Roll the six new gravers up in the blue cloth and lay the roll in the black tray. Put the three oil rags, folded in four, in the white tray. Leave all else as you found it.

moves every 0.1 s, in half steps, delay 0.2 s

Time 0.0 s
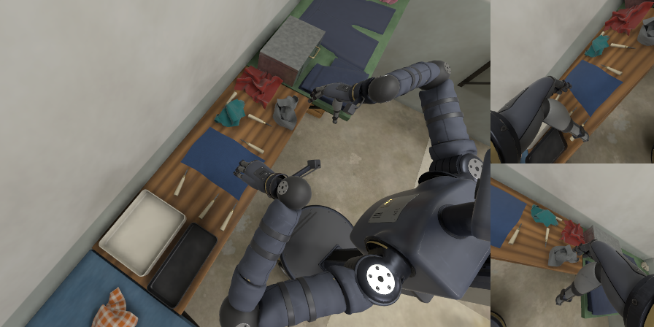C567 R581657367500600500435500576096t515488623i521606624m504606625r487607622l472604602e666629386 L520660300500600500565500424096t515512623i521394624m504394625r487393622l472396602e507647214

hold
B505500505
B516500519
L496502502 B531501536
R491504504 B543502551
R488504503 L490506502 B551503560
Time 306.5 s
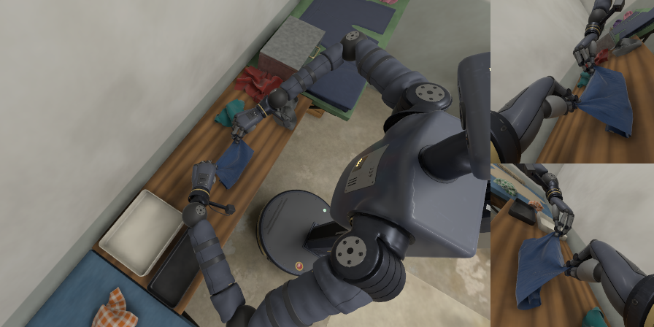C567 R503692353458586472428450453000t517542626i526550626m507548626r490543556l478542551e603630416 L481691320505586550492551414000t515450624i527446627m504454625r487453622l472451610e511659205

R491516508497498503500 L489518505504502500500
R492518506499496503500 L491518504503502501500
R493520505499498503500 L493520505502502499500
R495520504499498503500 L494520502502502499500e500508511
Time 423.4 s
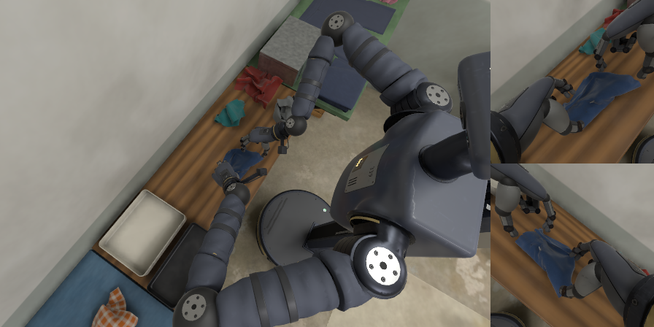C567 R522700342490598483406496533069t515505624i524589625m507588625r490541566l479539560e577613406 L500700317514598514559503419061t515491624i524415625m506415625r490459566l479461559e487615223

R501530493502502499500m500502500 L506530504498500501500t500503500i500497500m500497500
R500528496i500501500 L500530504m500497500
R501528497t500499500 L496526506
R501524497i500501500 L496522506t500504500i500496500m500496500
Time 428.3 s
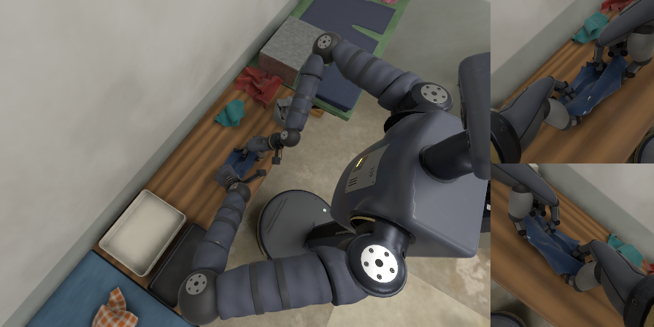C567 R521712341492599485406497534021t516532623i523569625m506567624r490541561l479540555e575623403 L500712319513598512558502419034t515478624i523428625m506429625r490460566l478460558e487623227

Ri500501501r500500501l500500502
Rt500498501r500500503 Lm500496502l501501501
Rl500499503
Rr500500502 Lt500503499m500496501
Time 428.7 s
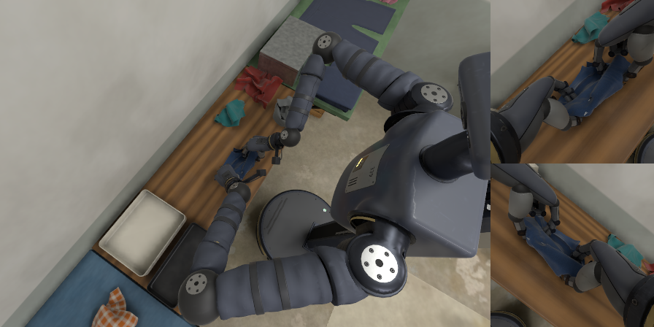C567 R521712341492599485406497534024t515529624i523570625m506567624r490541560l478540555e575623403 L500711319512599512558502419036t515479625i523428625m506428625r490460566l478460559e487623227

Ri500499500r500500502 Lm500495501
Rl501500501 Lt500501499
hold
Rr500500501l500500501 Lt500497500m500500501
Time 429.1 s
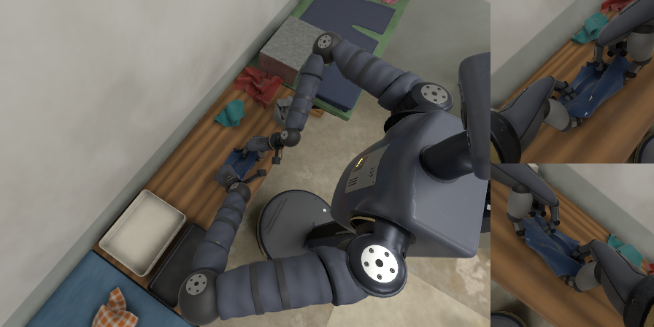C567 R521712341492599485406497534024t515529624i523570626m506567624r490541563l478539557e575623403 L500712319512599512558503419039t515482624i523428625m506428625r490460566l479461560e487624227

Rl500500501 Lt501491499i500503499m500503499r500499498l500499498
Lt501486498i500506499m500506499r500500497l501500497
Lt501487498m500506499l501500497
Lt500492499r500500497l501500497
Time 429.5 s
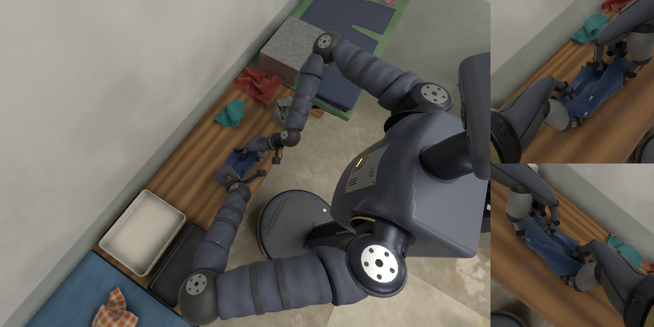C567 R521712341492599485406497534024t515529624i523569626m506567624r490541564l479539558e575623403 L500712319512599512558503419033t515477624i523429625m506429624r490460565l479461559e487624227

Lt500498500i500503500r500500497
Lt500501501m500501501l500500498
Lt500502500i500502500m500500501r500499497l500500498
Rr500499501 Lt500502500r500499498l500499499
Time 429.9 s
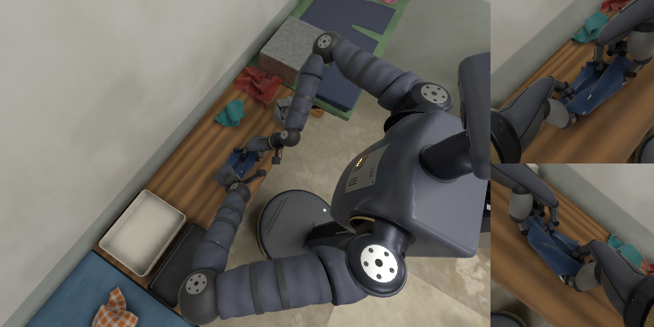C567 R521712341492599485406497534024t515529624i523569626m506567624r490541564l479539558e575623403 L500712319513598512559502419021t516469623i524432625m506434623r490460561l479461555e487624227

Lt500502500m500500501r500499500
Lt500502501r500499502l500500501
Li500500501r500500502l500500502
Lm500499501r500500502
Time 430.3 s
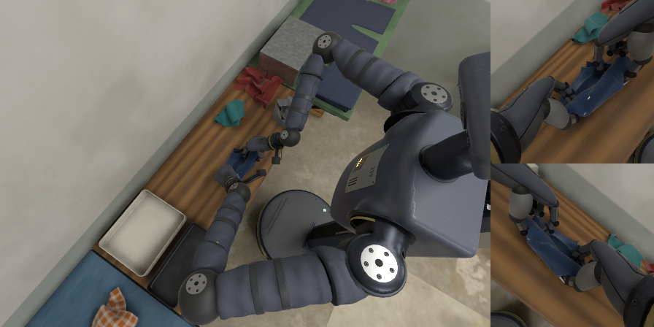C567 R521712341492599485406497534024t515529624i523569626m506567624r490540565l479539558e575623403 L500712319512599512559502419024t516472623i524433625m506435624r490459560l479460554e487624227

Lr500500502l501500502
Li500501500m500500501r500500502
Rt500504499i500497499m500497500 Lt500495499i500504499m500502500l500501502
Rt501512496i499493498m500493498r500501498l500500498 Lt501487497i499508498m500506499r500500499l500500499
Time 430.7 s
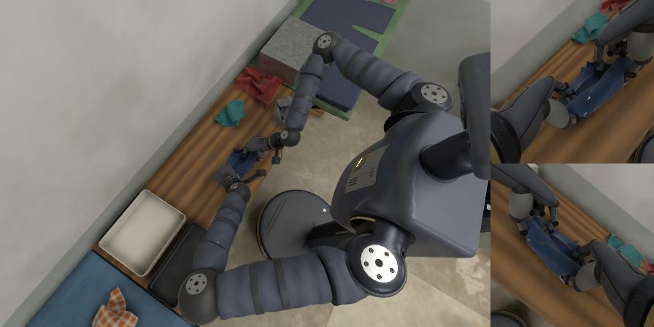C567 R521712341492599485406497534024t515529624i523569626m506567624r490540565l479539558e575623403 L500712319512599512559502419024t516473624i524433626m506434624r490459562l479460556e487624227

Rt502521493i499489497m500489497r500500497 Lt502478493i498512497m499510497r500500497l500500498
Rt502521492i499489497m499490496l501501497 Lt502478492i498513496m499510496
Rt501515495m499492498r500500497 Lt501482493m499509497r500500497l501499498
Ri499492498m499493498r500500497l501501498 Lt500489497i499509498m500506499r500500497l501499498
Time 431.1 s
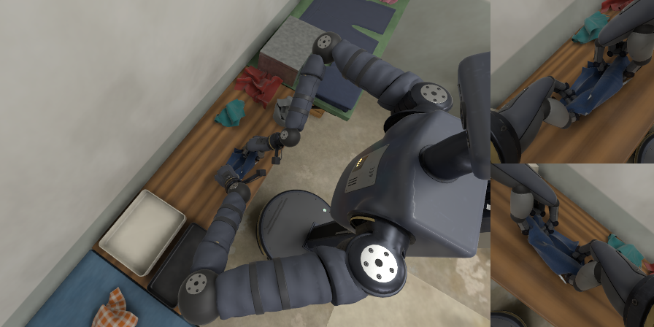C567 R521712341492599485406497534006t517541620i523563624m506561623r490540563l478539557e575623403 L500712319513598512558502419015t516466623i523435625m506438624r490459561l479460556e487624227

Rt501510496l500500498 Lt499494499i500506499m500504500r499499498l500499498
Rt501511495i499491498m500494498r500500497l500500498 Lt499499500i500504499m500502500r499499500
Rt501512495m500494498l500500498 Lt499497500i500504499m500502500r500500502l500500501
Rm500493498r500501497l500501498 Ll500501502
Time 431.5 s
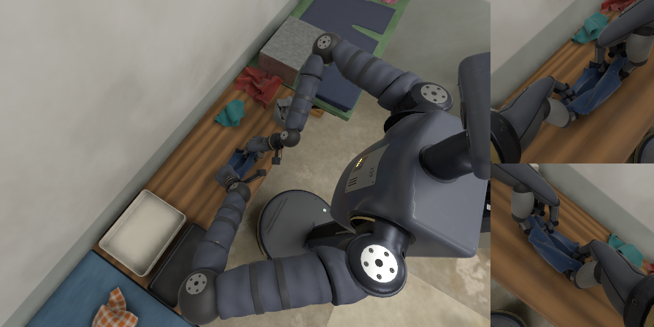C567 R521712341492599485406498534001t517544620i523562624m505558622r491540560l479540554e575623403 L500712319513598512558502419014t516467623i524436625m506439624r490459558l479459553e487624227

Rt501511496m500494498 Lm500502500r500500502
Rt500509497i499493498m500495499l500501499 Li499504499l501501502
Rt500507498i500495499m500496500r499501499l500501499 Li499505499m500503500r500500501
Ri500494499
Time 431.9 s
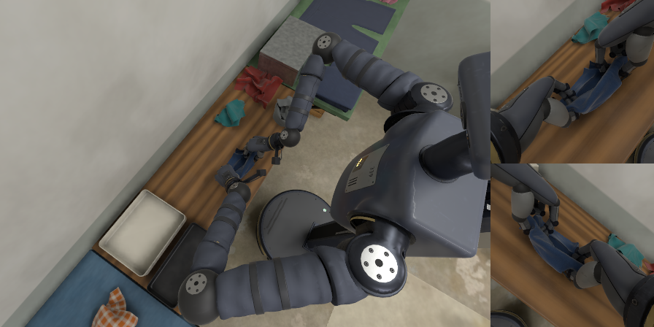C567 R521712341492599485406498534000t517544621i523560624m506557622r491541557l479541552e575623403 L500712319513598512558502419015t516468624i524437625m506439624r490459561l478460555e487623227

Rt500510496i499493498m500494498r499501499 Lt500495499
Rt501514494i499491497m499493497r500502499
Rt501516493i498490497m499492497
Rt501516493
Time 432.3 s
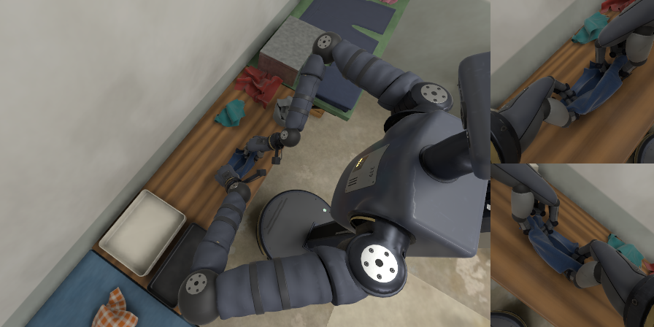C567 R521712341492599485406497535000t517543621i523560625m506556623r490542556l478542551e575623403 L500712319513598512558502419015t516468624i524437625m506439625r490459562l479460556e487623227

hold
Rt501516493i499490496m500492497
hold
hold
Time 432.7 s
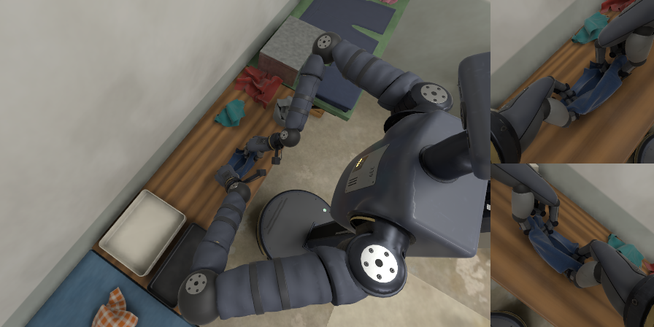C567 R521712341492599485406497534000t517543621i523559625m506556623r490543556l478542551e575623403 L500711319513598512558502419015t516468624i524437625m506439625r490459562l479460556e487623227

Rt501517493
hold
Rm499492497
Ri498490497 Lm500503499
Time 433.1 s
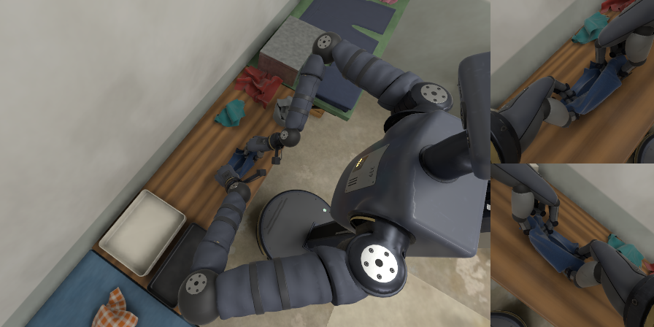C567 R521712341492599485406497534000t517544622i523558624m506556623r490543556l478542551e575623403 L500711319513598512558502419015t516468624i524437625m506439625r490459562l479460556e487623227

hold
Rm500491496
Rt501517492
hold
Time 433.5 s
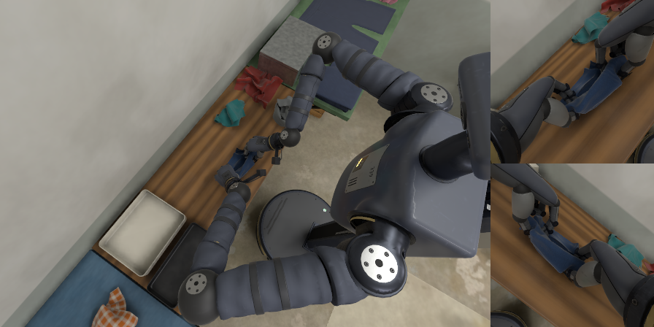C567 R521712341492599485406497534000t516544622i523558624m505556623r490543556l478542551e575623403 L500712319513598512558502419014t516468624i524437625m507439625r490459562l479460556e487623227

hold
hold
hold
hold
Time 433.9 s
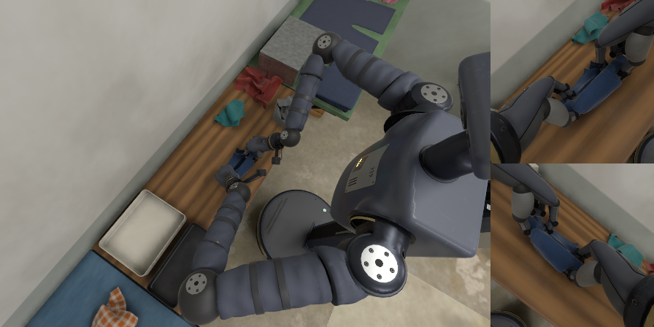C567 R521712341492599485406497534000t516544622i523558624m506556623r490543556l478542551e575623403 L500712319513598512558502419014t516468624i524437625m507440625r490459562l479460556e487623227

hold
hold
hold
hold
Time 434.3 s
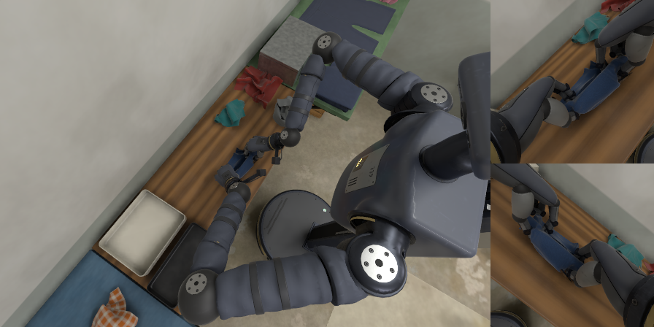C567 R521712341492599485406497534000t517544622i523558624m506556623r490543556l478542551e575623403 L500712319513598512558502419014t516468624i524437625m507440625r490459562l479460556e487623227

hold
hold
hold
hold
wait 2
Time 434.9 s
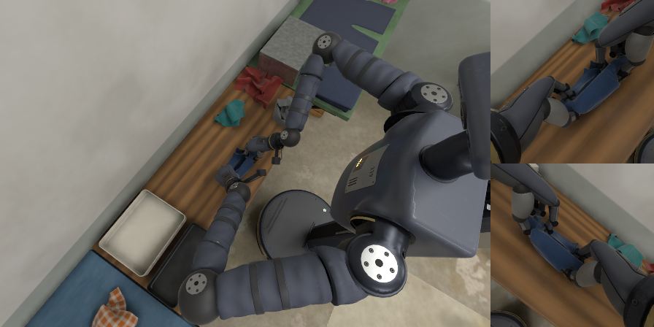C567 R521712341492599485406497534000t516544622i523558624m506556623r490543556l478542551e575623403 L500712319513598512558502419014t516468624i524437625m507440625r490459562l479460556e487623227

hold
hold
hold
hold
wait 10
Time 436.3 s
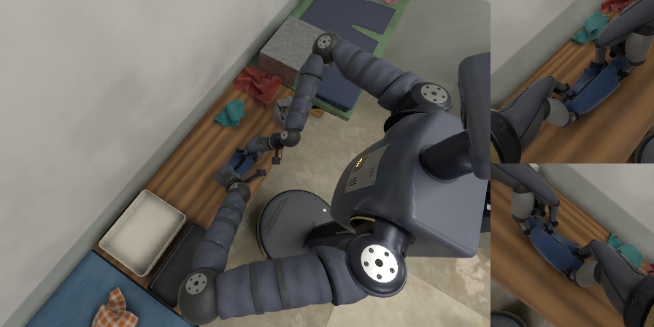C567 R521712341492599485406497534000t516544622i523558624m506556623r490543556l478542551e575623403 L500712319513598512558502419014t516468624i524437625m507440625r490459562l479460556e487623227

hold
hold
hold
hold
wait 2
